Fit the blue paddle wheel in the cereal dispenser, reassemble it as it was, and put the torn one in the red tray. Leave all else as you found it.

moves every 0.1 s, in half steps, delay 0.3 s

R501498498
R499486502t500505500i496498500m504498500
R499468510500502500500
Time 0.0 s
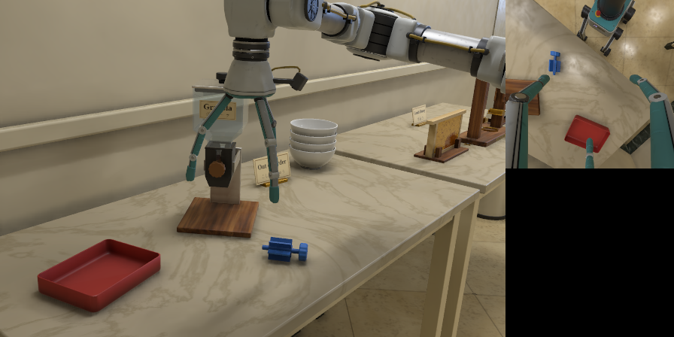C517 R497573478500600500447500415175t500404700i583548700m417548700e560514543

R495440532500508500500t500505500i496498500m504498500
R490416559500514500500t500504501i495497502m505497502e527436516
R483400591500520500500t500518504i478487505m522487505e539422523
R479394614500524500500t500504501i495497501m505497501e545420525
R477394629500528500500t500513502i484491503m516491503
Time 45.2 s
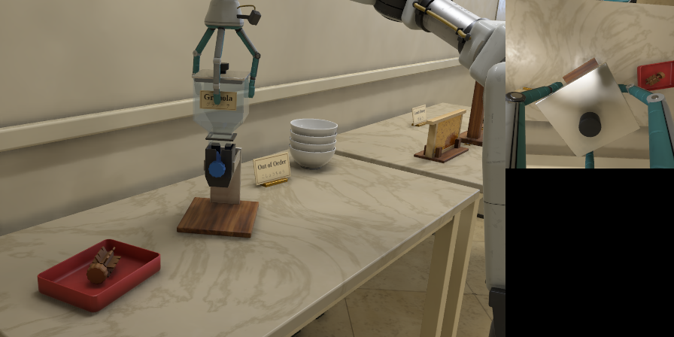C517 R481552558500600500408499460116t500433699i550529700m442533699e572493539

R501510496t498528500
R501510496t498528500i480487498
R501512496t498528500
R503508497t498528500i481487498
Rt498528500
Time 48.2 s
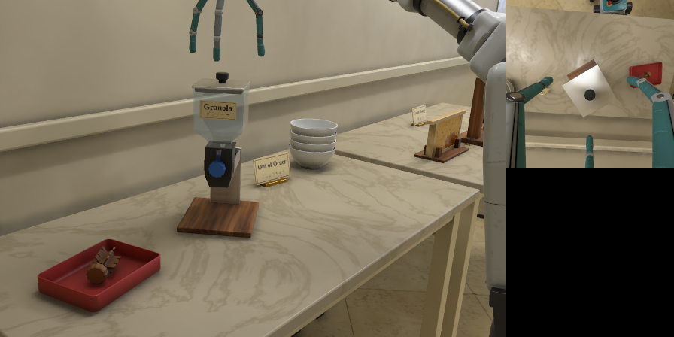C517 R482528558500600500408499460166t500411699i577544699m423544700e567483532

hold
hold
hold
hold
hold
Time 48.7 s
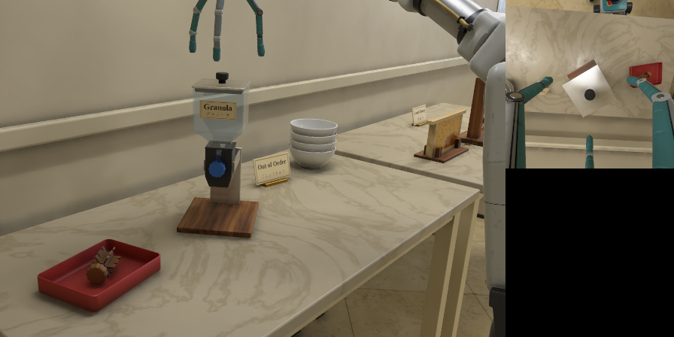C517 R482528558499600500408499460166t500411699i577544699m423544700e567483532

done
